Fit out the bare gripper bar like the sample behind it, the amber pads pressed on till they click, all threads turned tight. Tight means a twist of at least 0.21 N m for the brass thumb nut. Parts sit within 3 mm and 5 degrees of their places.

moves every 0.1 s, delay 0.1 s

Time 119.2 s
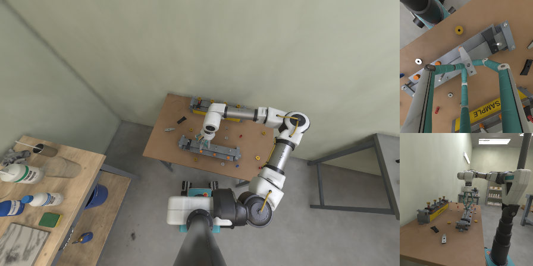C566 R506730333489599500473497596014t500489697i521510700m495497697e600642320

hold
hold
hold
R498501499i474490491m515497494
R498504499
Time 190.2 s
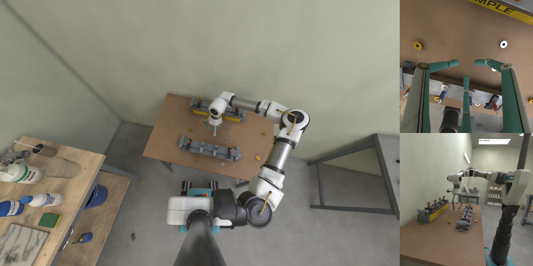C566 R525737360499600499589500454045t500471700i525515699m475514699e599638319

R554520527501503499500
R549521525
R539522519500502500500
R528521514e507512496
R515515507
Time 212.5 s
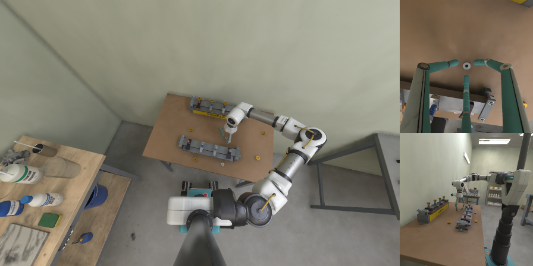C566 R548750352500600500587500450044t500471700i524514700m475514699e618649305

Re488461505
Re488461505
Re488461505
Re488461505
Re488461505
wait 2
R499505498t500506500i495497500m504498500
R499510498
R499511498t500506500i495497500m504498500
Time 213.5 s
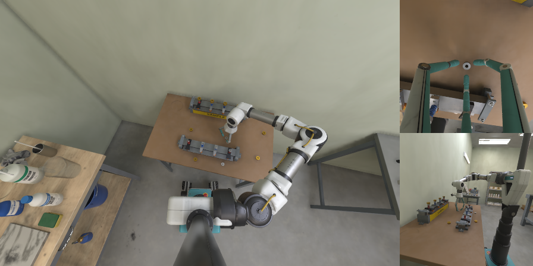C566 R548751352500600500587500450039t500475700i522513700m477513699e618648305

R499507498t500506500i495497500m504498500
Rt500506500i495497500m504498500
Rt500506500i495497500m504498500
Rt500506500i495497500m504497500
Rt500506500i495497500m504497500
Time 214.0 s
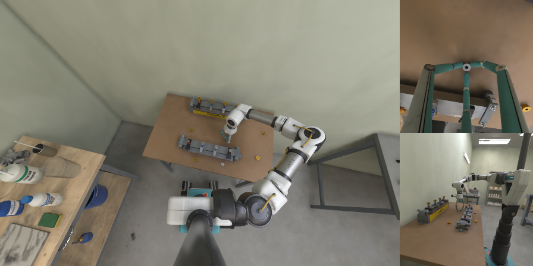C566 R548754352500600500587500450022t500484700i515508700m483510699e617649306

Rt500501500i499500500
Rm504498500
Rt500505498i494496498m504498499
R499499499t500510497i489494496m508495497
R498491498t500514496i484491494m513493495
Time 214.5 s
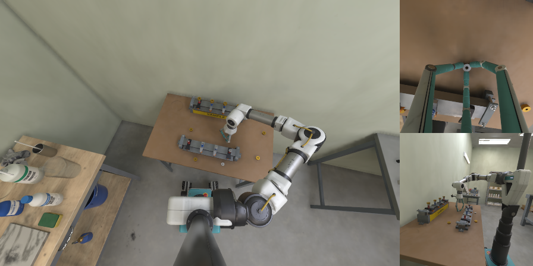C566 R548754352500600500587500450018t500486700i514508700m486508700e617649306

R495482497
R485473493t500511496i484489494m513493495
R473469488i485489494
R461465483
R453463480e480480516
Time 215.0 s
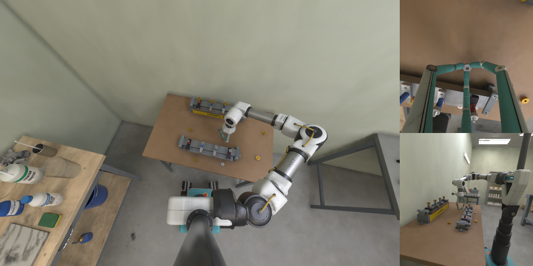C566 R543745350500600500587500450016t500489699i513509700m487508699e616646306

R449461477
R448461476
R447462476
R448464476
R449466477
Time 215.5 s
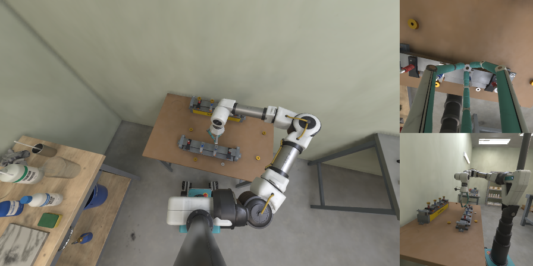C566 R522729340500600500587500450016t500488699i513509700m487508699e606637314

R452469478e468481516
R458476481e470485514
R466483484e476487510
R478491489e486494506
hold
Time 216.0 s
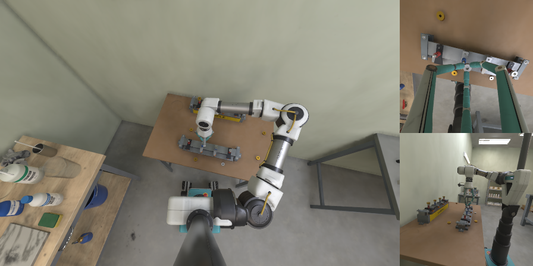C566 R505719333500600500587500450016t500488699i513509700m487508699e592630322

hold
Rt500510497i485489494m514494495
hold
hold
R498507499
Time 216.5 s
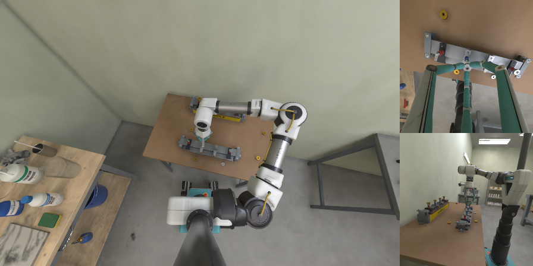C566 R503718332500600500587500450016t500488699i514508700m488509699e590629322

R497516499
R497523499
R498524499i484491494m512492495
R499519499
R499513499
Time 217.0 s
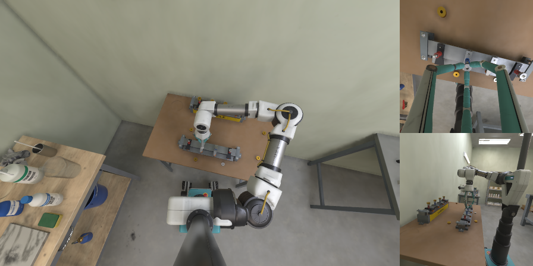C566 R503726332500600500587500450016t500488699i514508700m488508699e589632324

R499510499
R499509499
hold
hold
hold
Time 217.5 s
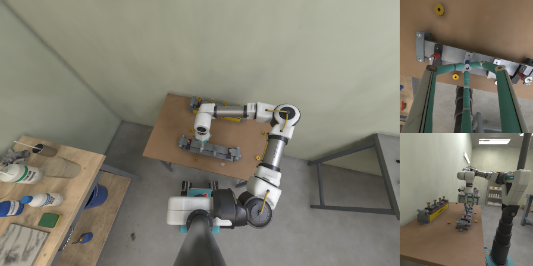C566 R503730332500600500587500450016t500488699i514508700m488508699e588635325

hold
R499502499
R499504500
R499506500
R499506499
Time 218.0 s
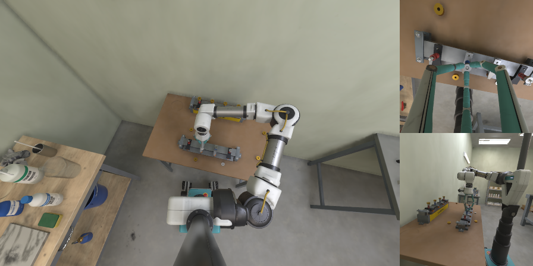C566 R503731332500600500587500450016t500488699i514508700m488508699e588636325

R499504499
Rt501507498i488493496m508496497
Rt501507498
Rt501507498i488492496
Rt501507498i487491495
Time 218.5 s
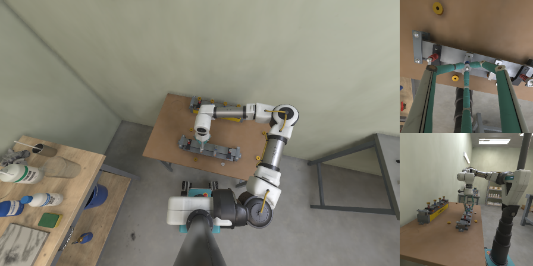C566 R503733332500600500587500450016t500488700i514508700m487508699e588637325

hold
Rt500504499i493496498m504498499
R499498499t500501500i500501500m500500501
Rt500499500i501501500m499501500
R499497499t500498500i502501500m499501500
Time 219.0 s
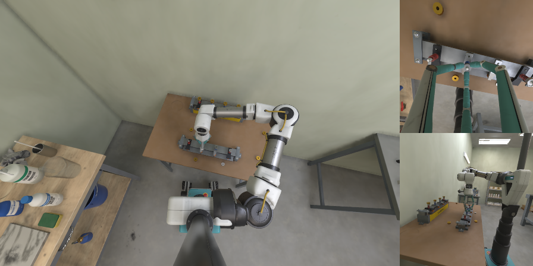C566 R503733332500600500587500450018t500487700i515509700m486509700e588637325

R499495499t500498499m498501499
R499491499t500497500i502501500
R499486499t500492500i505502500m494503500
R499480499i503501499m496502500
R499480499
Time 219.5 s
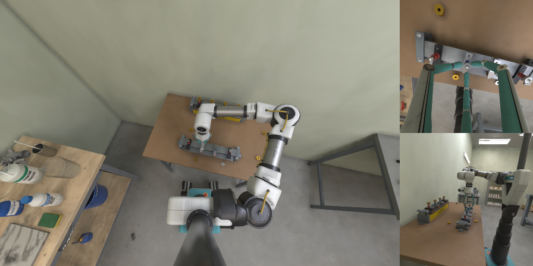C566 R503729332500600500587500450029t500480700i519511700m482511699e588635325

R499486499
R499493499
hold
hold
hold
R506498492501501496500t500496500i504502501m496501501
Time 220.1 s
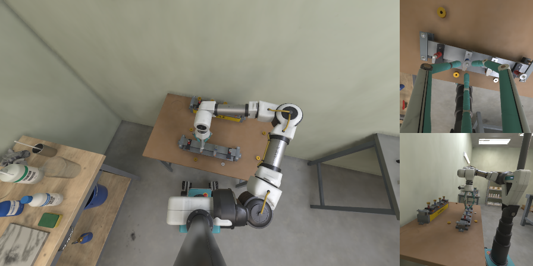C566 R503725332500600500587500450032t500478700i519511699m481512699e589633324

R513497485502501492500e497486498
R522496477504501487500i503502500m497501500
R527497472505501484500
R533501467506501481500
R537505464506501479500
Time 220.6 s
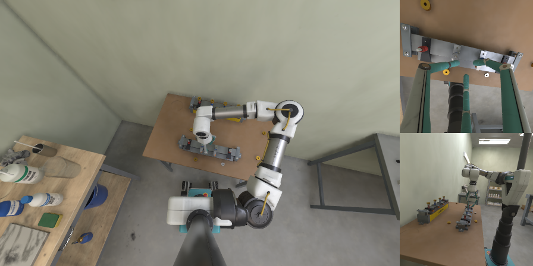C566 R512724325515599504585490449040t500474700i523513699m477513699e586627324

R539512463507501477500
R538518463507501477500
R537525465506501478500
R535529467506501480500
R533532468505501481500e453524516
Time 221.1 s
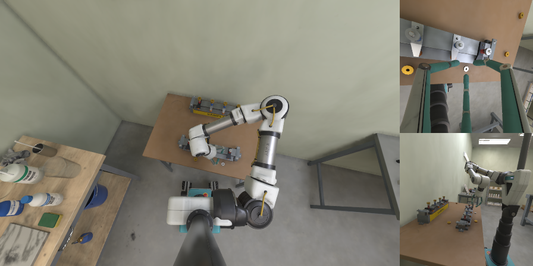C566 R530731311545588513578469446040t500474700i523513699m477513699e573624328

R530532471505501482500e452530515
R521530478506500483500e448533513
R513527486507500485500
R505522493507499486500
R500517497507499488500
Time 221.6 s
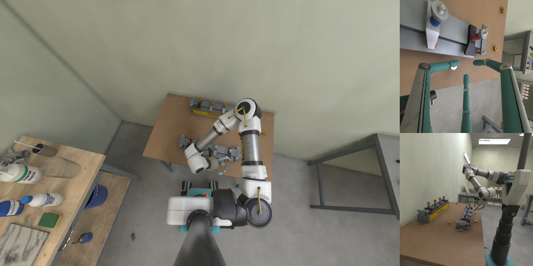C566 R542743302565573520568455442040t500474700i523513699m477513699e551636334

R498510499
hold
R499501499
hold
hold
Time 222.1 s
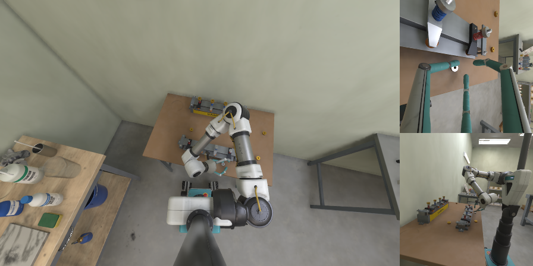C566 R543746302571566524565453440040t500474700i523513699m477513699e541644334

hold
R501502499504499498500
R502505499508499497500
R502508500509499494500
R502508501507499491500
R500509502503501490500
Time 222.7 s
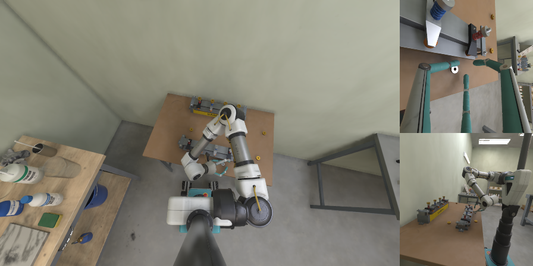C566 R544748302573561529563454437040t500474700i523513699m477513699e536647334

R500508502499502491500
hold
R499502499
R496500491498501499500
R493499485497502500500
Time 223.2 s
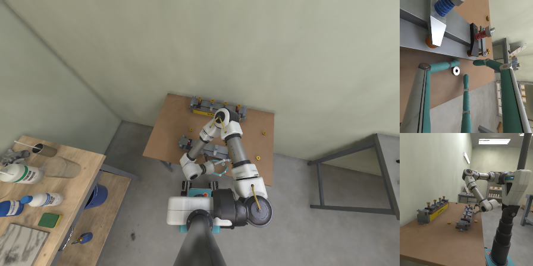C566 R544750303579554528558449436040t500474700i523513699m477513699e531653334

R494499486497502500500
R496498491
hold
hold
R499499499
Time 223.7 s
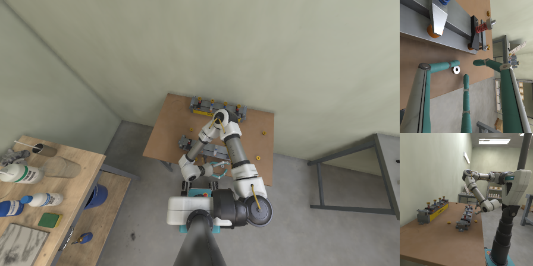C566 R543750299580555525556447437040t500474700i523513699m477513699e530654333

hold
R500498500499500501500
R501496502498500504500
R502494504498500506500
R502493504498500508500
R501494503498500506500
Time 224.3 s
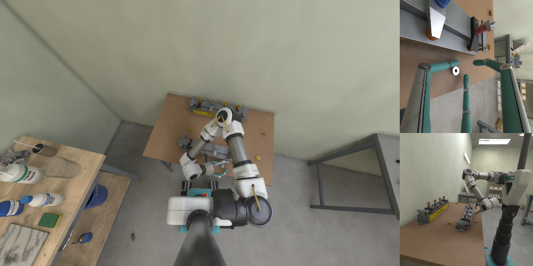C566 R543749300577559524559448438040t500474700i523513699m477513699e533652334

hold
hold
hold
R501493500498501505500t500498500i502501500m498502500
R502488501496501511500
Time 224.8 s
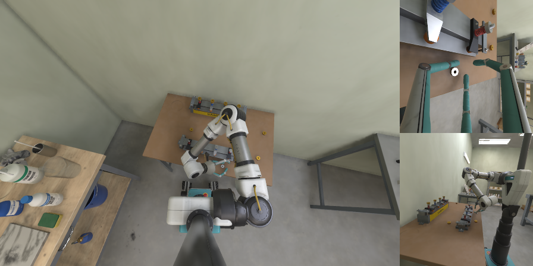C566 R544748300574563523561450439040t500474700i523513699m477513699e538648335

R503484501494502517500t500498500
R503484500494503521500
R501488499495505526500
R499492499496507529500
R497496499496508531500e600480470
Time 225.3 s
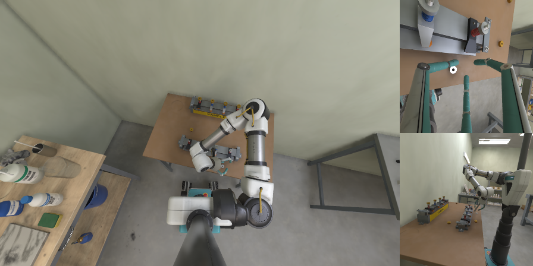C566 R544745300554583514571464439045t500471700i525514699m475515699e561636333

R497497498496509531500
R496498498496509530500
R497499498495509528500
R497500499495508525500
R498503500496506521500
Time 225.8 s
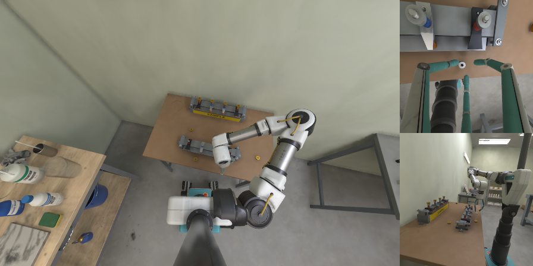C566 R539746300515599503572491431045t500471700i525514699m475515699e601633317

R497509499498504513500
R498515499499502506500e520520484
R497513499e509515495
hold
hold
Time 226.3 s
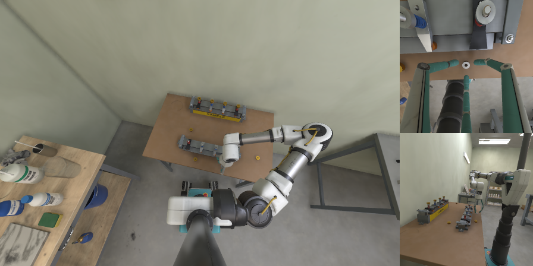C566 R537750299500600500569500428045t500471700i525514699m475515699e617640305

R499499499500500500500
hold
hold
hold
R499506499t500506500i496498500m504497500
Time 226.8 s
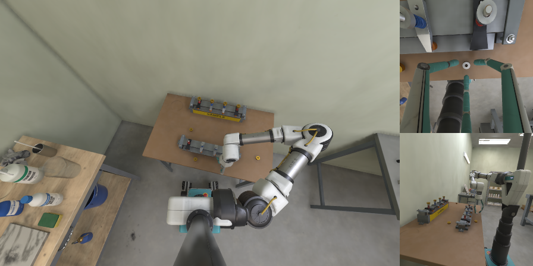C566 R537750299500600500569500428045t500471700i525514699m475515699e617640305

R498511499
R498512499t500506500i496497500m504497500
Rt500506500i496497500m504498500
R499503499t500506500i496498500m504498500
Rt500506500i496498500m504498500
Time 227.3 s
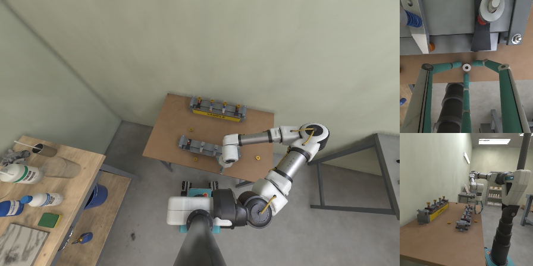C566 R537753299500600500569500428030t500480700i519511699m481511699e617642306

Rt500506500i496498500m504498500
Rt500506500i496498500m504498500
Rt500505500i496498500m504498500
Rt500501500i499500500m504497500
Rt500504498i495497498m505497498
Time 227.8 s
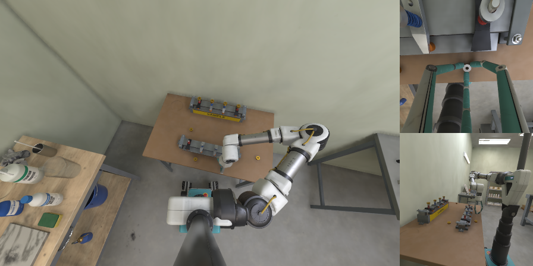C566 R537753299500600500569500428019t500487700i515509700m485509700e617642306

R499499499t500508497i490494496m510494496
R499492499t500512495i486491494m514493494
R497482501t500511496
R489474506i487493496m514492495
R478469513
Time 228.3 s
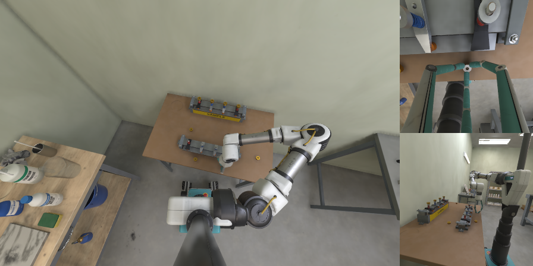C566 R537750300500600500569500428016t500489698i514507699m486509699e617641305

R467468520m514491495e476479518
R459467526e467478523
R454468528e465480524
R451470530e461483524
R451472530e461487522
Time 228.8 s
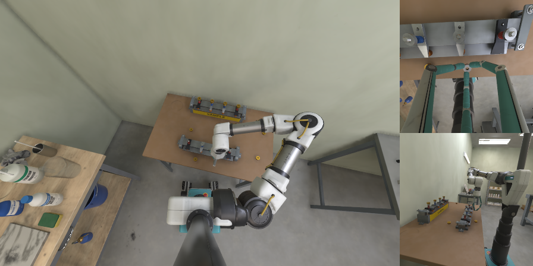C566 R522737309500600500569500428016t500489698i513508699m486508699e606633314

R450473531e462487520
R450474531
R450474531t500509497i487494495
R450475531
R450477531
